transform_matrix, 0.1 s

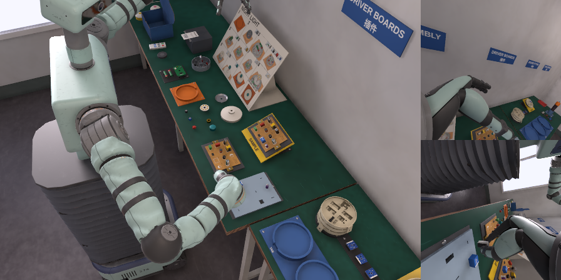R 395 -262 57, 49 21 -85, -33 94 5, 2, tips 13 28 104, 14 49 105, 6 37 56. L 521 78 495, -9 -89 -44, -100 10 1, 81, tips 13 10 103, 18 -89 104, 3 -89 105. Base. Camera 142 -865 1056, 19 62 -76, 95 -31 -1
right matrix: -0.809 -0.327 0.489 0.395 -0.254 0.944 0.211 -0.262 -0.530 0.046 -0.847 0.057; gripper: 0.002; thumb: 0.013 0.028 0.104; index: 0.014 0.049 0.105; middle: 0.006 0.037 0.056
left matrix: -0.034 -0.995 -0.092 0.521 -0.441 0.098 -0.892 0.078 0.897 0.010 -0.442 0.495; gripper: 0.081; thumb: 0.013 0.010 0.103; index: 0.018 -0.089 0.104; middle: 0.003 -0.089 0.105
base: 0.000 0.000 0.000

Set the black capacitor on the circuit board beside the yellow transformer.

right matrix: -0.836 -0.201 0.511 0.400 -0.146 0.979 0.146 -0.251 -0.530 0.047 -0.847 0.066; gripper: 0.000; thumb: 0.013 0.038 0.101; index: 0.015 0.038 0.102; middle: 0.006 0.037 0.055
left matrix: -0.034 -0.995 -0.092 0.521 -0.440 0.098 -0.893 0.078 0.897 0.010 -0.441 0.495
